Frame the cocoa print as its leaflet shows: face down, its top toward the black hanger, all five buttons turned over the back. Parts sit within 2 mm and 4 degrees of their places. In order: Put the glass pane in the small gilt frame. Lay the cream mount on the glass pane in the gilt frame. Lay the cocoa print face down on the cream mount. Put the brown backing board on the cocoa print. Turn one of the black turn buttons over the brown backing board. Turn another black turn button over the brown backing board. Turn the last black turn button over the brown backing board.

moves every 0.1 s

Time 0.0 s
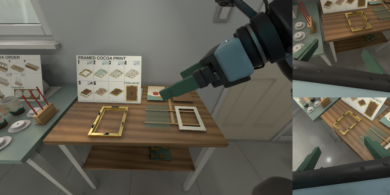C536 R518532308436567539555504584110e611543305 L396561279521556580591518463110e377590187

hold
B502502501
B507508504
B514516507
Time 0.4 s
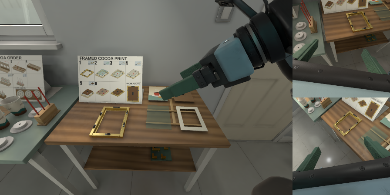C536 R518532308436566539555504584110e611543305 L396560279521556580591519463110e377590187

B521523510
B526528512
B529532514
B530533514
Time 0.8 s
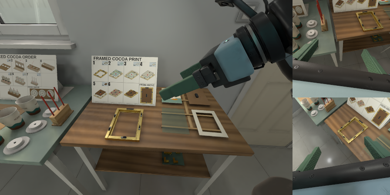C536 R518532308436566539555504584110e614543304 L396561279521556580591518463110e379590187

B529531514
B526528513
B521523510
B515516507
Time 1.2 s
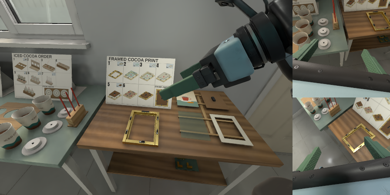C536 R518532308436567539555504584110e613542304 L396561279521556580591518463110e379589187

B508509504
hold
hold
hold
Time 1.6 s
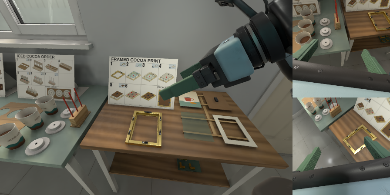C536 R518532308436566539555504584110e611543306 L396560279521556580591518463110e377590187

hold
hold
hold
hold
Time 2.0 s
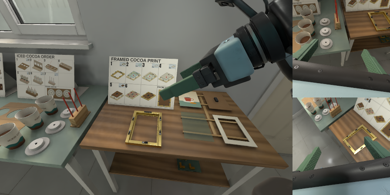C536 R518532308436567539555504584110e611543305 L396561279521556580591518463110e377590187

R506502506498501501460
R512505513495503502460
R523510523491506503460
R531515529488508505460
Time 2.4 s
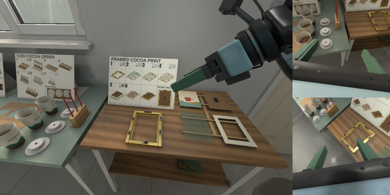C536 R525535315436568536559514579068e617546301 L396561279521556580591518463110e377590187

R536521531486509506460
R538526527486509505460
R539532520485509505468
R539536513485509506500
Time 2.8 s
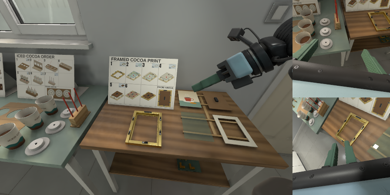C536 R539545325435570530566533567018e635549283 L396561279521556580591518463110e377590187

R538540506485509506500
R536543503484510506500e523466446
R536542505484511506500
R537540510484510506500
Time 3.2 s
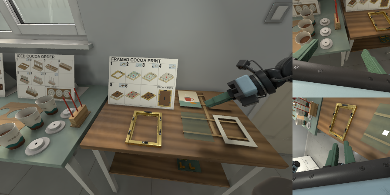C536 R557565328432569522571555544015e645536260 L396560279521556580591518463110e377590187

R537540514484510505500
R537540517484510505500
R535539518484510505500
R535539519484509505500
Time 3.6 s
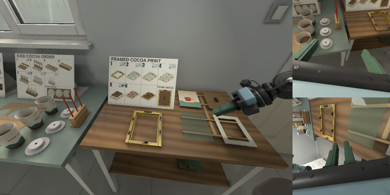C536 R573582336428568516570569518015e646534258 L396560279521556580591518463110e377590187

R535539519485509506500
R533539519486509505500
R525537517488508504500
R516535513490506503500
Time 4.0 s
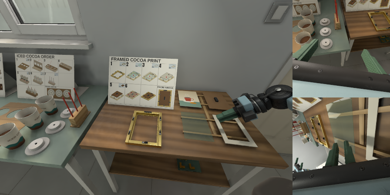C536 R585598344424565511565576496015e644541265 L396560279521556580591518463110e377590187

R504531508494504502500
R495526504
R493519502
R494512501500500499500
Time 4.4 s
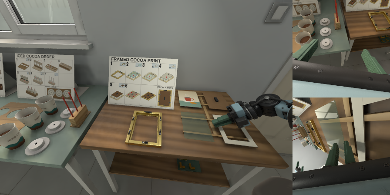C536 R584608346424564511563577491015e642546269 L396560279521556580591518463110e377590187

R496506501
hold
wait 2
R499500500
R498502500
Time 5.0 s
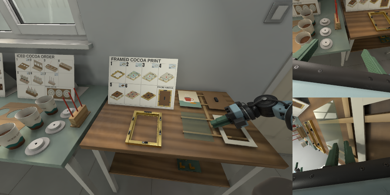C536 R583609346424564511564576491015e642547270 L396560279521556580591518463110e377589187

R496503500
R496503500
R496503500
R496503500
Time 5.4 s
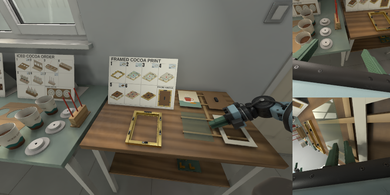C536 R581610346424565511564576491015e642548271 L396560279521556580591518463110e377589187

R496504500
R497505500
R498505500
R499505500
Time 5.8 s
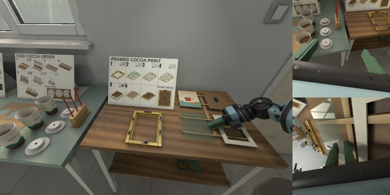C536 R580612346424564511564576491015e641549271 L396560279521556580591518463110e377590187

R499505500
R499505501
R500500500
hold
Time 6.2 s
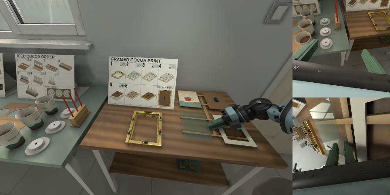C536 R580613346424564511564576491015e641549271 L396560279521556580591518463110e377590187

hold
hold
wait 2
R497500501
R495500501
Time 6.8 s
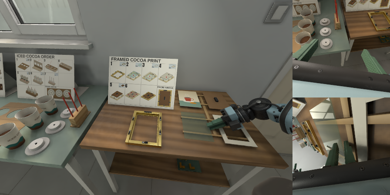C536 R579613346424565511564576491015e641549271 L396560279521556580591518463110e377590187

R495502501
R497504501500500500485
hold
R499503500
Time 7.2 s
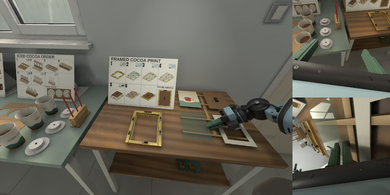C536 R578613346424564511563577491007e641550272 L396560279521556580591518463110e377590187

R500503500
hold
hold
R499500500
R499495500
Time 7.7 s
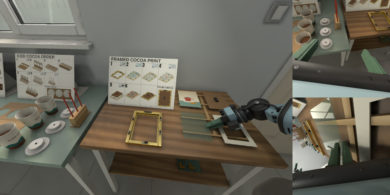C536 R578613346424564511563577491007e641550272 L396560279521556580591518463110e377590187

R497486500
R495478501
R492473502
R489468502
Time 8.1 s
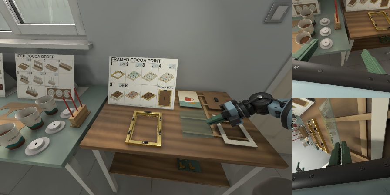C536 R576605347424564511564577491005e642548271 L396560279521556580591518463110e377590187

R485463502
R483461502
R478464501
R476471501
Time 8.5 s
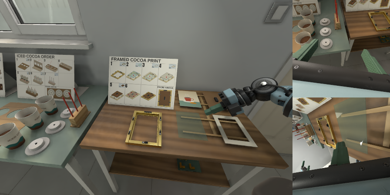C536 R570591347425565511564576491000e641547271 L396560279521556580591518463110e377589187

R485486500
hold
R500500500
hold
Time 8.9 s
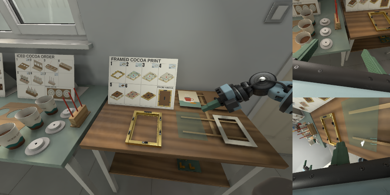C536 R565585347425565511564576491000e641547273 L396560279521556580591518463110e377589187

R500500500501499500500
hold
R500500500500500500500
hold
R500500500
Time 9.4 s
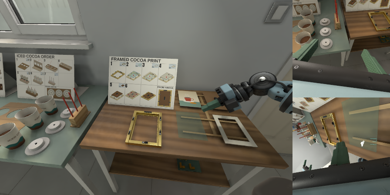C536 R565585347425565511564576492000e641547273 L396560279521556580591518463110e377589187

R502504500500500500515
R506510500
R513518500
R519528500
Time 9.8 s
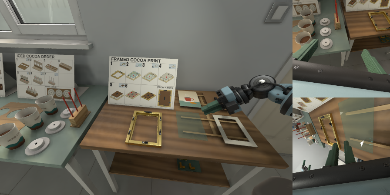C536 R567589347425565511564576492015e641547272 L396560279521556580591518463110e377590187

R521533499
R519533499500499501500
R513530500
R504526500
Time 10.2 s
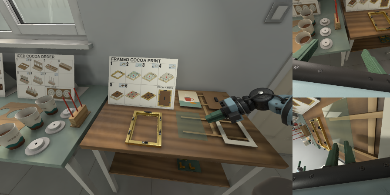C536 R575603347424564510563577493015e641548271 L396560279521556580591518463110e377590187

R499520500
R497514501
R498508500
hold
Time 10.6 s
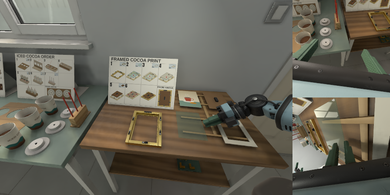C536 R574610347424564510563577492015e640551273 L396560279521556580591518463110e377589187

R500500500
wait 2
R500501500
R499503501499500500500
R498504502499499500500
